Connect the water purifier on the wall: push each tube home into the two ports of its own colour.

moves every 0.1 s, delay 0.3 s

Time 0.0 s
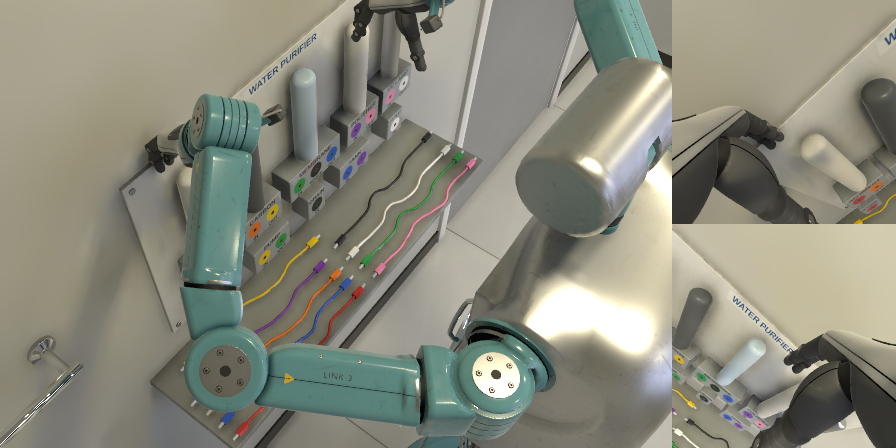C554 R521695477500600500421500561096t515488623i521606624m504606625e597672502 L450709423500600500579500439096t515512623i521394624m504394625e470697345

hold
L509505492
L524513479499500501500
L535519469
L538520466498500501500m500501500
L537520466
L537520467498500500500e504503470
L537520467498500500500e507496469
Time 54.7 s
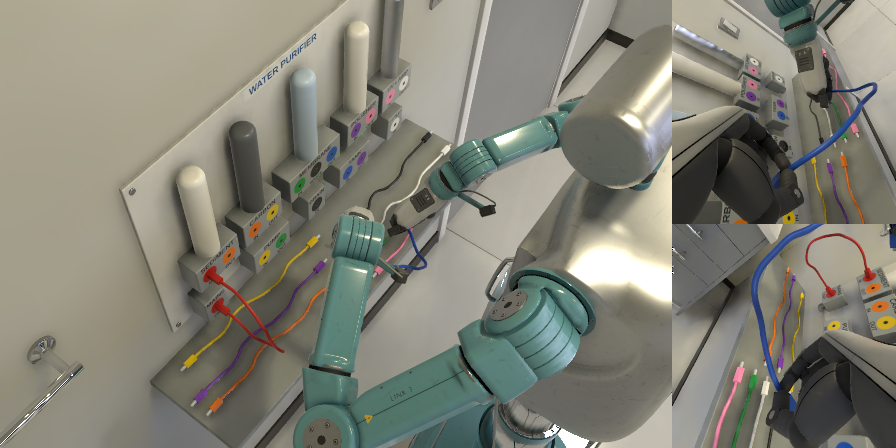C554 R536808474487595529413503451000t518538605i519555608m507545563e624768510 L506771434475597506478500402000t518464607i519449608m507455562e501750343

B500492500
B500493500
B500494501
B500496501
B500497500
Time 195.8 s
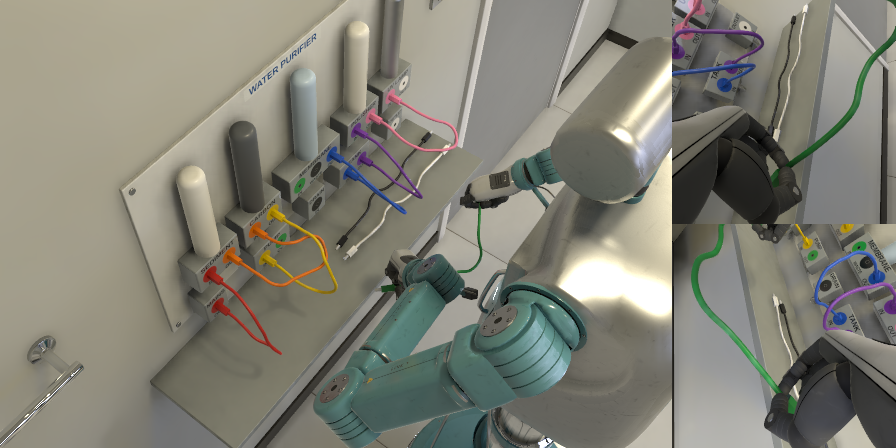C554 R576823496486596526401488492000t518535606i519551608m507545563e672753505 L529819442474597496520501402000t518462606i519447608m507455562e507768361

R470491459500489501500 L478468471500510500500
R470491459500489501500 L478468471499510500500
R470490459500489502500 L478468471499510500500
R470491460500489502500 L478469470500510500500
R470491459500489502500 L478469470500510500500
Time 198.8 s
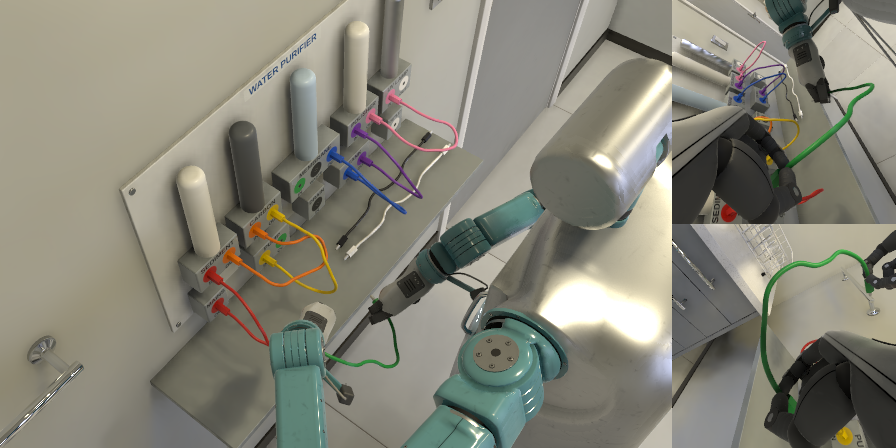C554 R522808423465593514423481439000t518536606i519551608m507545563e611781475 L489771388476597509465500406000t518462607i519447609m507455562e500714292

hold
hold
hold
hold
R485500512500497501500 L487500511500503500500
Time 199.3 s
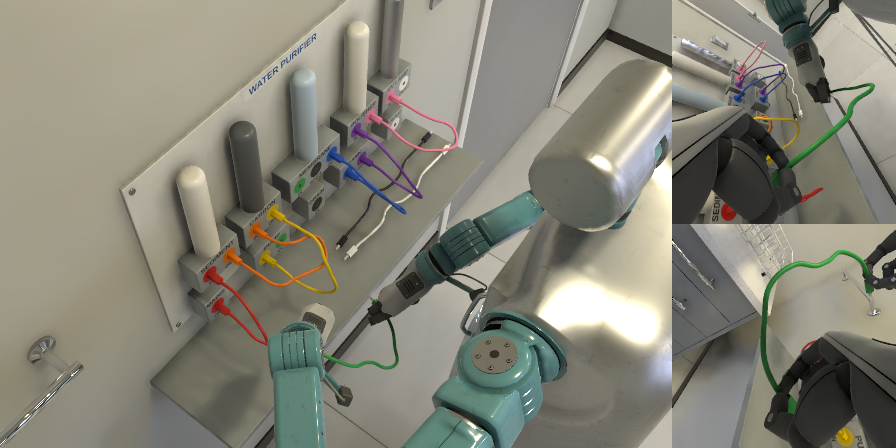C554 R521808423465593514424481439000t518536606i519551608m507545563e611781475 L489771388476597509465500406000t518462607i519447609m507455562e500714292

R469500524500494501500 L474500521500506500500
R460500531500493501500 L466500527500507500500
R461500531501493501500 L466500527500507500500
R463500530501493501500 L468500525500507500500t501491495i502509495
R464500529500492501500 L469500525500507500500t501490494i502510494
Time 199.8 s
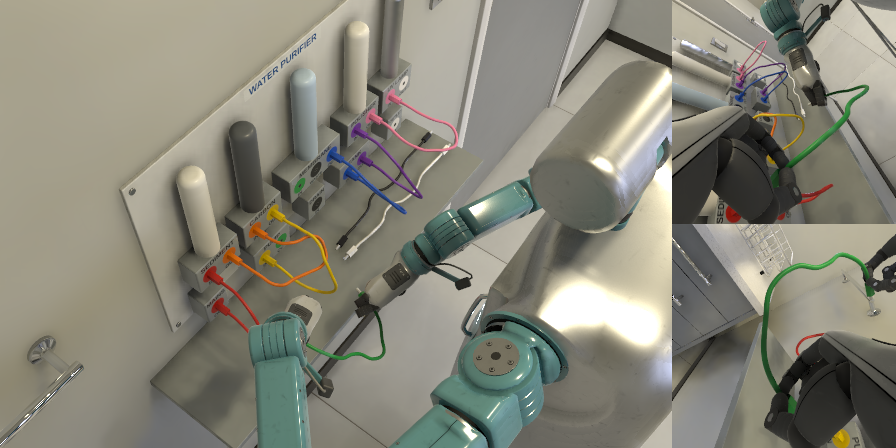C554 R513808429464592512427480434000t518536606i519551608m507545563e607778479 L482771393476597510460500408000t518462607i519447609m507455562e496716296

R462500529500493501500 L468500525500507501500t501488493i502511493
R462499530500493502500 L468500525500506501500t501487492i502513491
R466499526500495502500 L472500522500505500500t501486491e487503529
R472499522500497501500 L477499519500503500500t501490494i501510493
R477499517 L481499515t501491495i502509494
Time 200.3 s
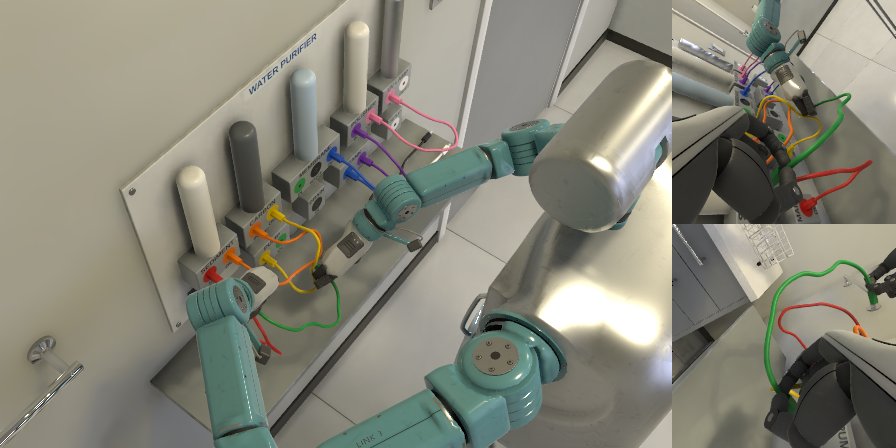C554 R493808444461592509437480425000t518536606i519551608m507545563e592765489 L465771407478597513448500414000t519462607i520447609m507455562e485722313

R481499514 L485500511t501493496i502507496
R489500508 L491501506500500501500
R496500503
hold
hold
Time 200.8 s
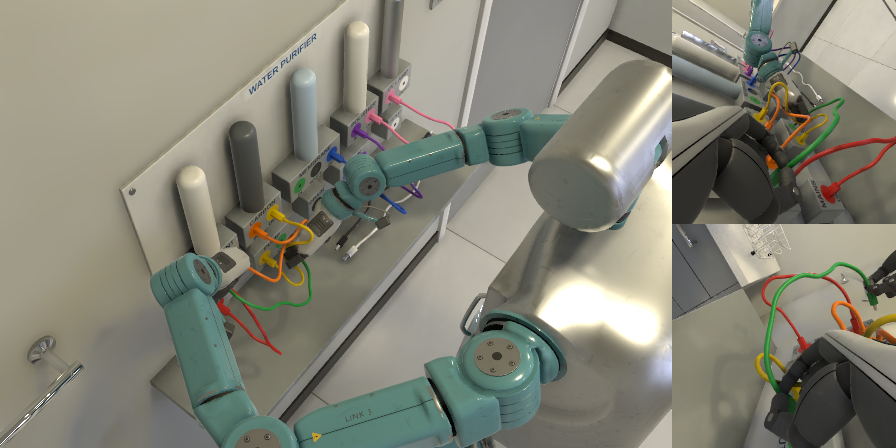C554 R480808454459591507440479423000t518536606i519551608m507545563e581757488 L454771415479597514445500416000t519462607i520447609m507455562e479724327

hold
R500504503 L499500500
R501507506
R500507507
R498504506
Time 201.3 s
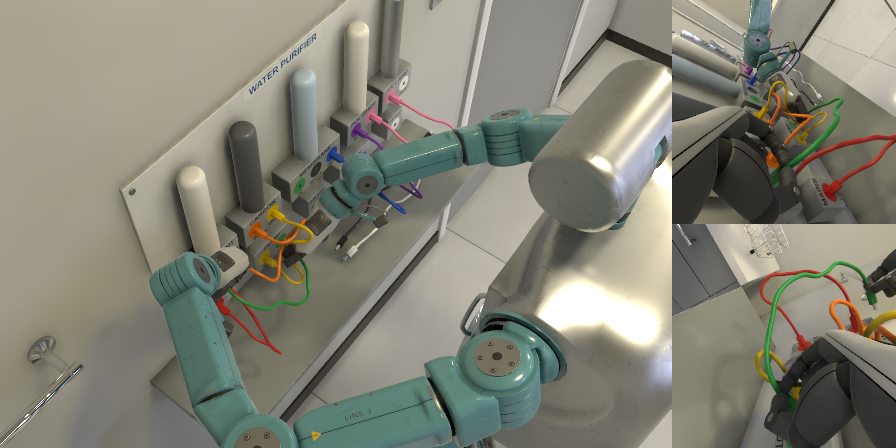C554 R480809455459591507440479423000t518536606i519551608m507545563e581757488 L454771415478597514445500416000t519462607i521447609m507455562e479724327

R496502504
R496500503
R497497503
R497495505
R496494506
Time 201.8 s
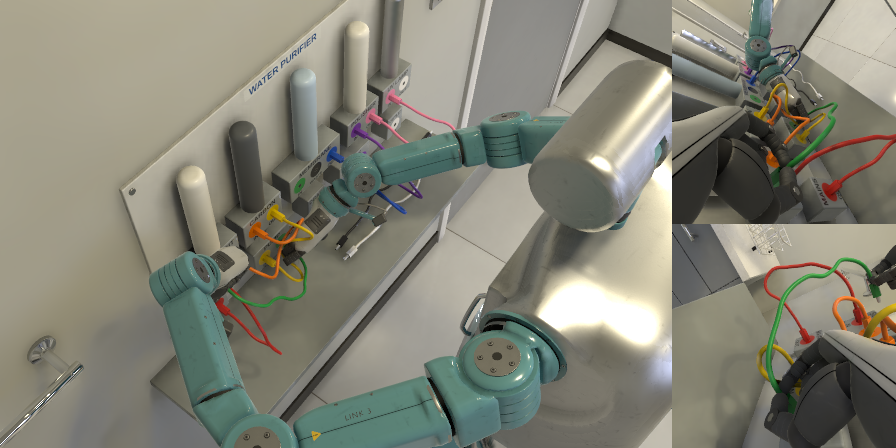C554 R479811457459591507440479423000t518536606i519551608m507545563e581758487 L454771415478597514445500416000t519462607i521447609m507455562e479724327

R495494507
R495494506
hold
R496498505500500500500
hold
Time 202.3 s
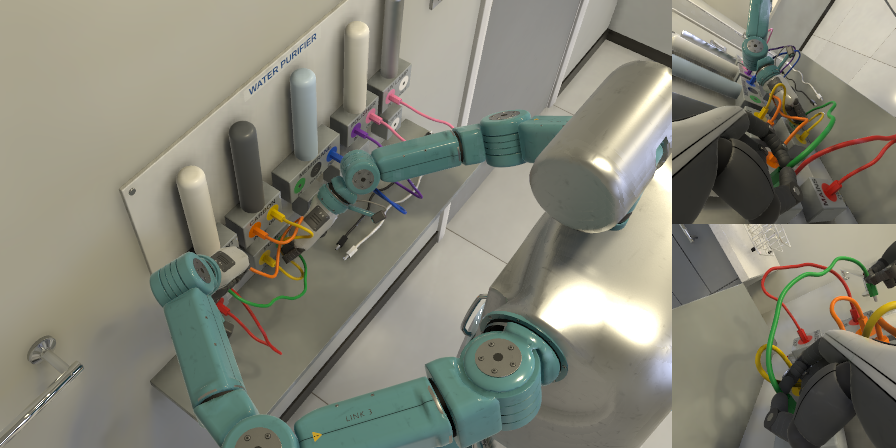C554 R479809457459591507441479422000t519536606i519551608m507545563e580757487 L454771415478596514445500416000t519462607i521447609m507455562e479724327

hold
hold
R494497507499501499500
R492497509498502497500
R491496511497502496500
R489496513497502496500
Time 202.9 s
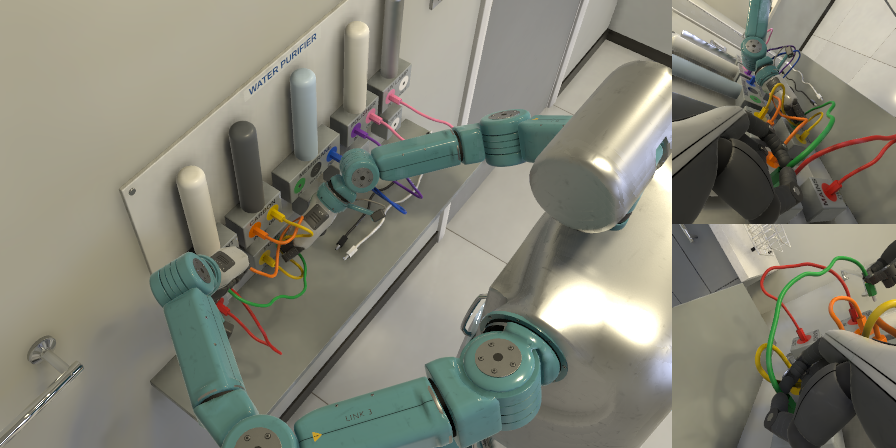C554 R479809458459591507441479422000t519536606i519551608m507545563e580757487 L454771415478597514445500416000t519462607i521447609m507455562e479724327

R488496515497502497500
R487496516497503497500
R488496517
hold
hold
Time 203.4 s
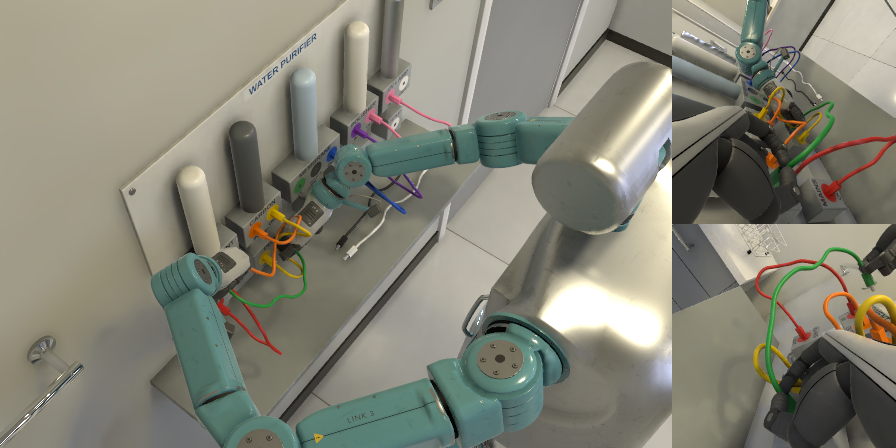C554 R478809458466594502438479424000t519536606i520551607m507545563e576755485 L454771415478596514445500416000t519462607i521447609m507455562e479724326

R493497510
R497498506
R500499501
R503500498
R503500498
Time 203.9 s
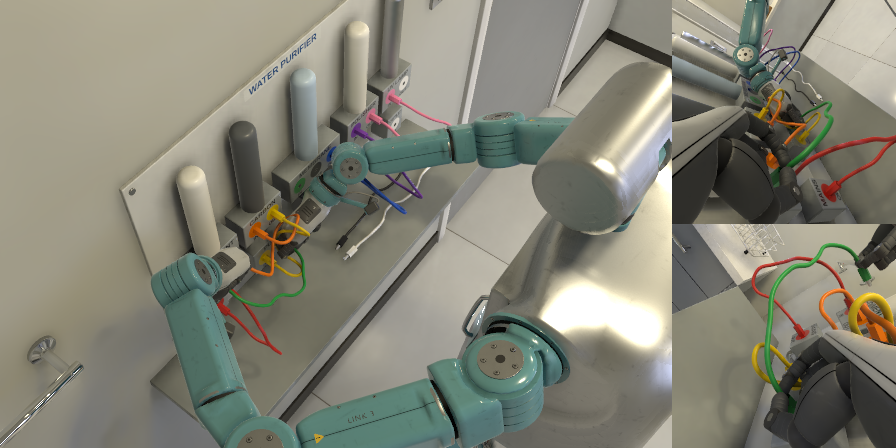C554 R478809459467595501437479425000t519536606i520551607m507545563e576755485 L454771415478596514445500416000t519462607i521447609m507455562e479724327

R502500498
hold
hold
Rt501513492i503488491
R501500499t500506496i501497496m500499505
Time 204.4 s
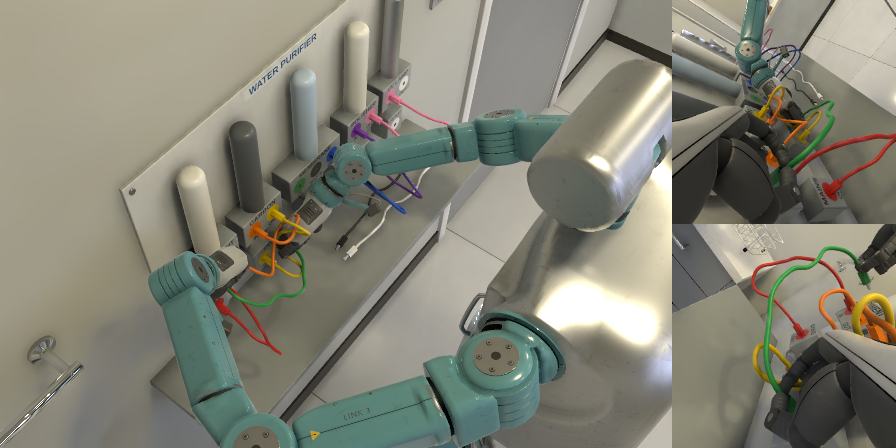C554 R478808459467594502436479426000t518536606i519551608m507545563e577755486 L453771415478597514445500416000t519462607i521447609m507455562e479724327

R500500499t499498499i499507499m499499509
R501499499t499495500i499511500m499499506
R504493497t499494502i498511500m500500504
R509488496t500496501i498509501m500500503
R516485492t500499500i499506500
R523487486m500500503e518497519
R533489480i500501500m500501503
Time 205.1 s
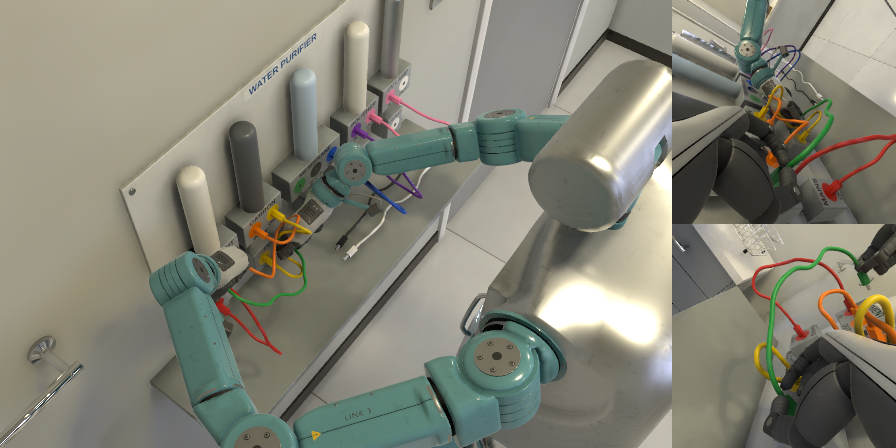C554 R479808458467594502436479426005t517532606i518560607m506543570e578755487 L454771415478597514445500416000t519462607i521447609m507455562e479724327

R539490476i500498500m500501503
R539487478i500497500
R535481485i500497500
R526473496m500500499
R519465506500501500500
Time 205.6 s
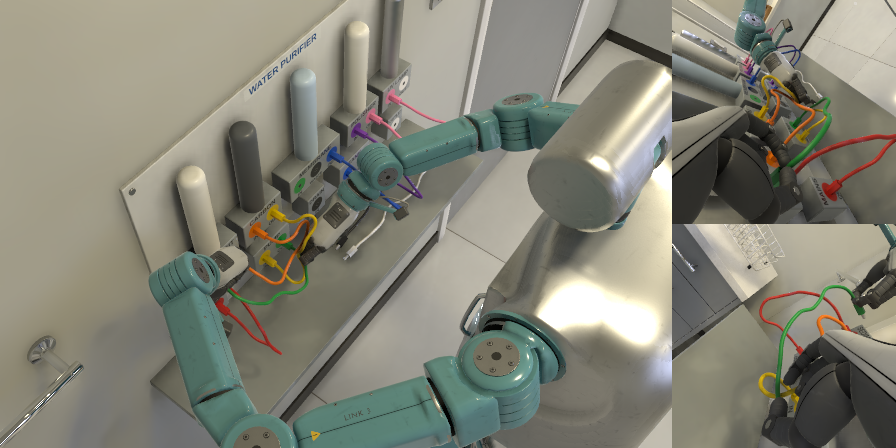C554 R493801450467594502436479426009t517531606i517566608m506544575e588755496 L454771415478597514445500416000t519462607i521447609m507455562e479724327

R512459515
R510458521500501499500 L502500502
R509462528 L513501515500501500500
R510470533499501500500 L525501529501502501500
R512481540 L532501538
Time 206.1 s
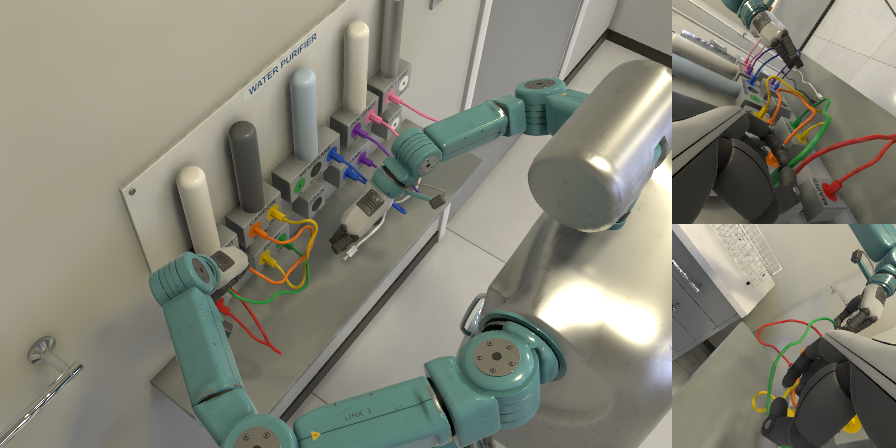C554 R506786450467594503435479426007t517531606i518563608m506544574e598751504 L454771415478597514445500416000t519462607i521447609m507455562e479724327

R514489545500501500500 L534501540501501501500e495500525
R514494549 L534502541501502501500e495499529
R514496550 L534502540501502501500
R515498550500501499500 L534502540501502501500
R515498550 L534501540
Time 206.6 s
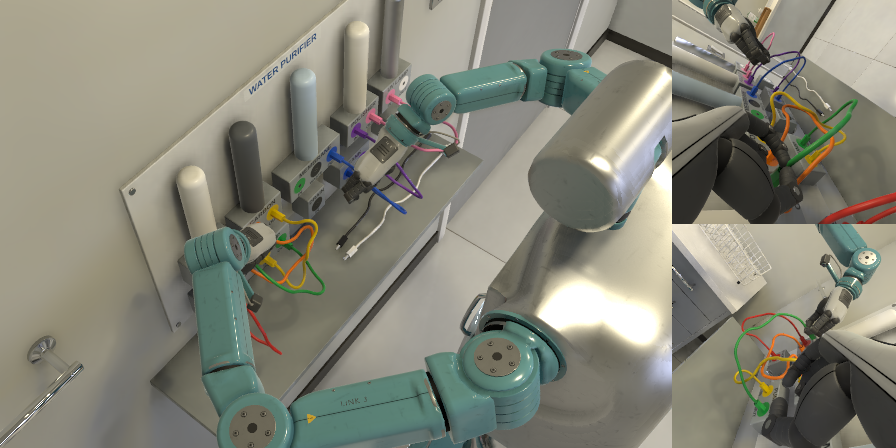C554 R512772468467594503434479428007t517531606i518563608m506544574e608742512 L466772430477596515444500417000t519462607i521447609m507455562e477725335

R515497550500501500500 L534502540501502501500
R514497548 L533502540501502502500
R511498536 L532502539e506500540
R506499522 L529504537501501501500e508501536
R502500510 L517509528e508505528
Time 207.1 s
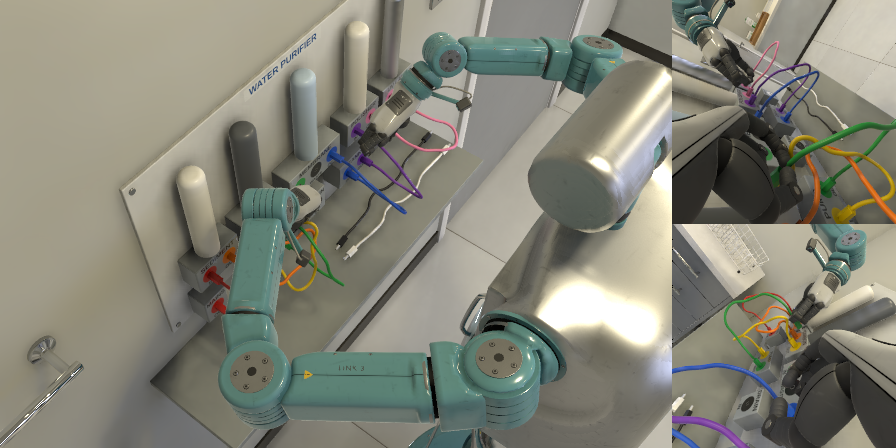C554 R520770495467594503433479429007t517531606i518563608m506544574e620738515 L484773451476596517441500419000t519462607i521447609m507455562e476726354

L504515519e506506517
R500500500 L496519514501500500500
L494519511
L496513507
hold
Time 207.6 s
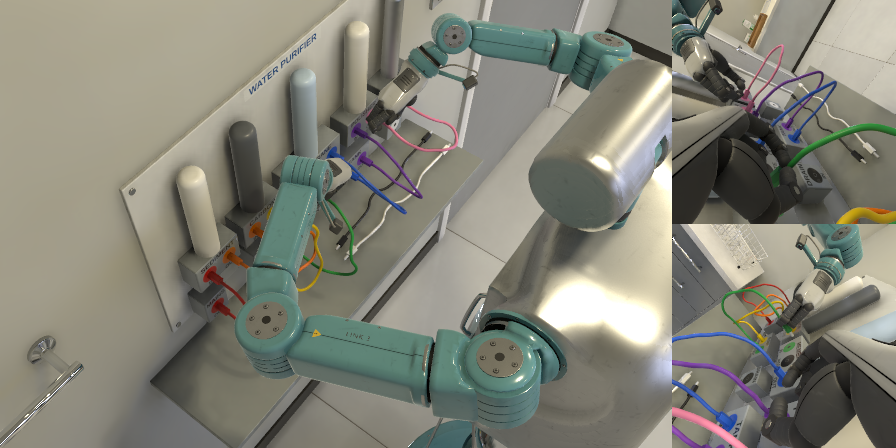C554 R523770506467594503433479429007t517531606i518563608m506544574e623737516 L495777468475595519440499420000t519462607i521447609m507455562e480727371

hold
hold
hold
L496498499
L493497497
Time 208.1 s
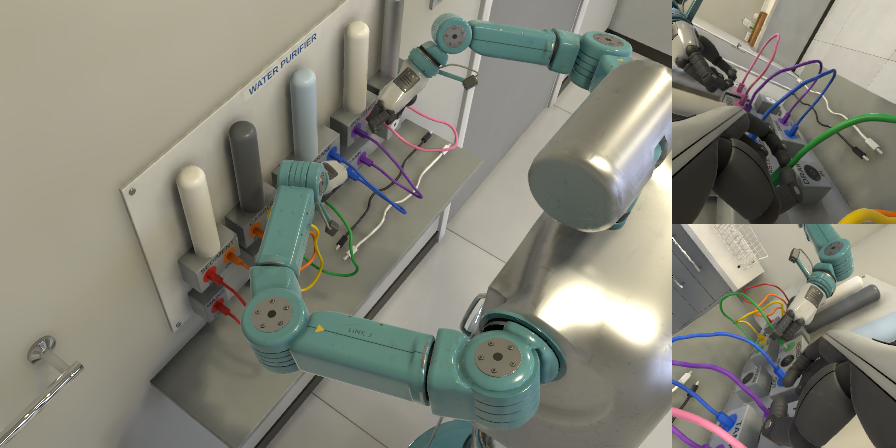C554 R523770506467594503433479429007t517531606i518563608m506544574e623737516 L493782471475595519439500420000t519462607i521447609m507455562e482730373

L491499496
L491501497
L494502500
L497501502
L498499506
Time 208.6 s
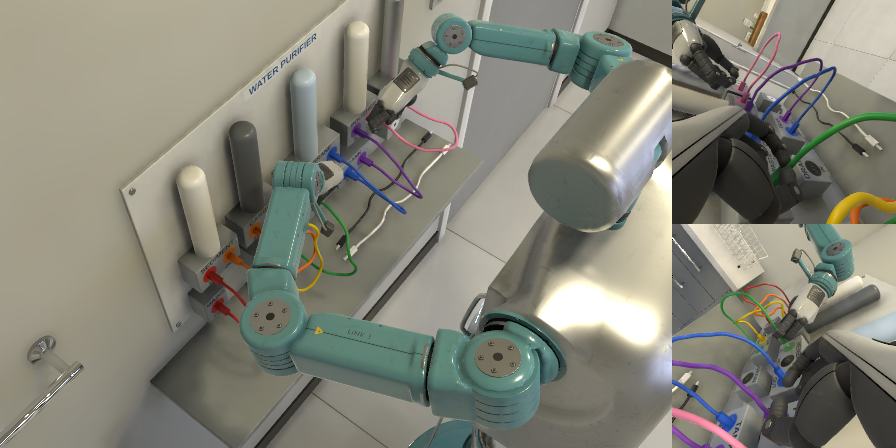C554 R523770506467594503433479429007t517531606i518563608m506544574e623737516 L491781470475595519440500420000t519462607i521447609m507455562e481730372

L498497509t500492496i500508495
L497498508t500491495i500509494
Lt500489494i500510493
Lt499491495i497508495m500500501
Lt498494497i497506497m500501502
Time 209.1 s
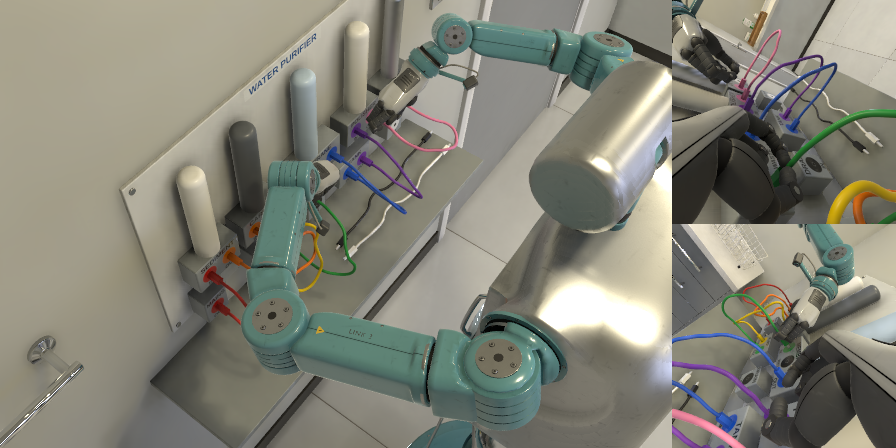C554 R523769506467594503433479429007t517531606i518563608m506544574e623737516 L490781471475595519439500420000t519462606i522447608m507455562e482730374

L496499503t500495498i501505498m500501504
L495499503i501505497m500501504
L493499504500499500500
L490499505500498500500t500496498i501504498m500500503
L488499506500497500500
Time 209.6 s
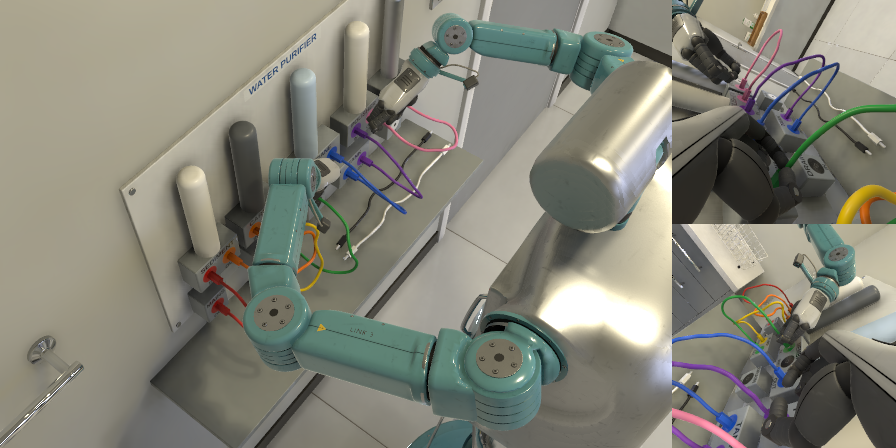C554 R523769506467594503433479429007t517531606i518563608m506544574e623737516 L490781472475595519439500421000t518462606i519447608m507456564e482730375

L486499507500497500500m500500502
L484499508501497500500
L485499507501497500500m500500501
L484498507
hold
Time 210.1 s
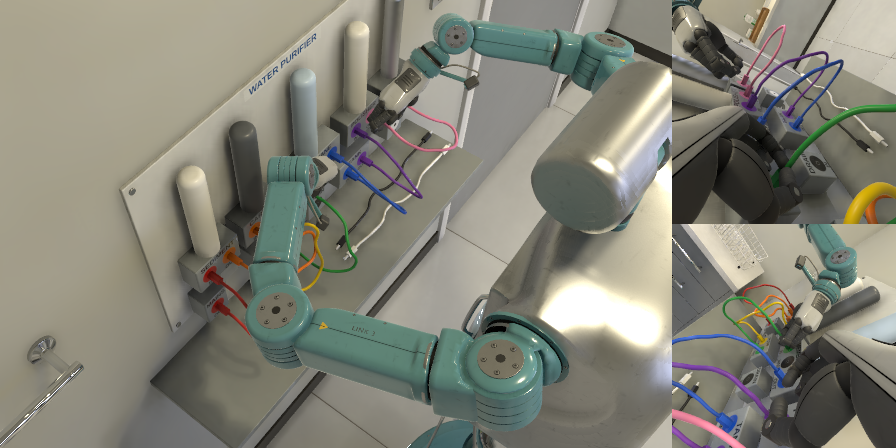C554 R523769505467594503433479429007t517531606i518563608m506544574e623737516 L489781473475595518441500419000t518463606i520447608m507456569e483730376

hold
L484498506501498501500
hold
hold
L489499504
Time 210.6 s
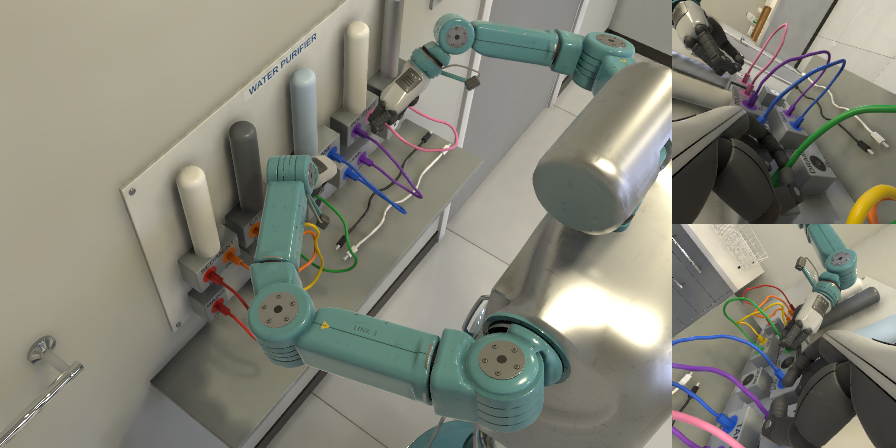C554 R524769505467594503433479429007t517531606i518563608m506544574e623737516 L489781473476595517442500419000t519463606i520447607m507456570e483730376

L494499502
L499500500
L503500498
L503500498t500495498
L503500498t500494498i500505497
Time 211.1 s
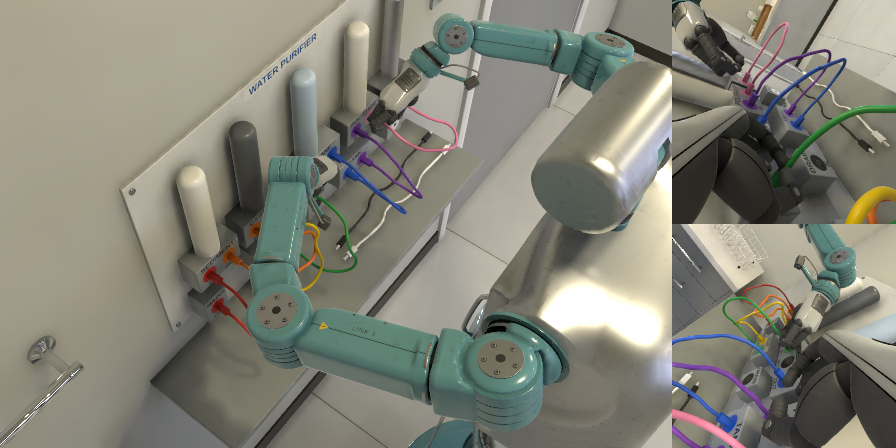C554 R523769506467594503433479429007t517531606i518563608m506544574e623737516 L489781473475595518443500418000t518463606i520447608m507456570e482730375

Li501506496m500500499
Lt500493497
Lt501493496i502507496
R505500496i500499500 Lt501494497i501506496
R512499491t501505498i501495498m500500498 L502501499t500499498i500500498m500500502
R517499487t500501499i500498499m500499500 L502501499t499505500i498494499m499500505
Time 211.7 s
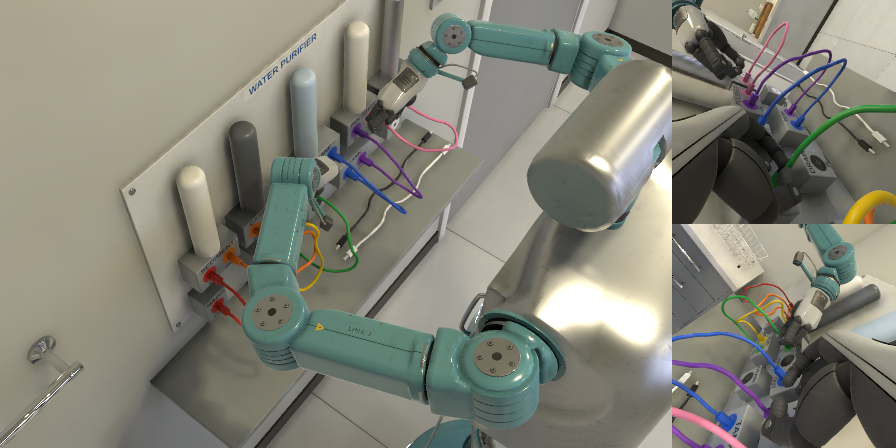C554 R523770506467594503433479429007t517531606i518563608m506544574e623737516 L489781473474595518444500417000t518462607i519446609m507456569e482730374

R518498486t501506497i501494497m500500498 L501500499t500507500i499491499
R518499486t500499501i500502501m500500501 L502498499t500507501i499492500m500501503
R518499486e520492500 L503493497t500504500i499495500m500500502
R518499486 L507489495t500501500i500500501m500500501
R518499486t500498501 L511487492t500499500i500501500
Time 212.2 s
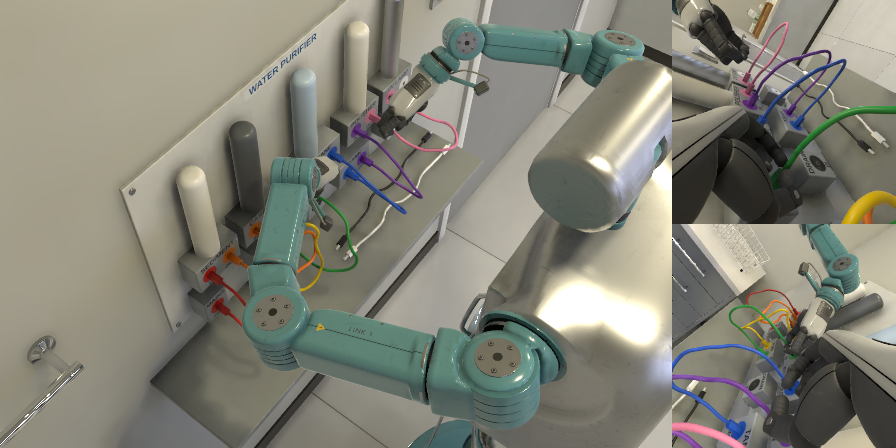C554 R529769501467594503433479429003t518534605i518560606m506543573e629736516 L489781472475595518443500417002t517465606i518441607m506456573e482730375

R519500486 L518490487e495492491
R518499486 L527494479e494494486
R518499486 L535497473i500501500e494497482
R518499486 L538498470
R518499486 L538498470
